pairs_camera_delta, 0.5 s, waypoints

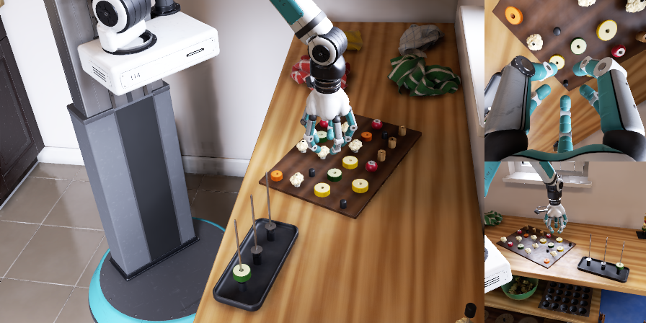R 206 -47 1440, 8 81 59, 81 29 -51, 47, tips 0 -32 146, 30 -10 147, 18 26 147, -18 26 146, -30 -10 147. Base. Camera 1797, -8 -80 -59

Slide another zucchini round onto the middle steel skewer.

position x=+28 y=+35 z=+67 rotation rx=+0.2 ry=+1.2 rz=+0.8 grip=+1 thumb thumb_x=+0 thumb_y=+0 thumb_z=+0 index index_x=+0 index_y=+0 index_z=+0 middle middle_x=+0 middle_y=+0 middle_z=+0 ring ring_x=+0 ring_y=+0 ring_z=+0 little little_x=+0 little_y=+0 little_z=+0 | base forward=+0 left=+0 turn_left=+0.0
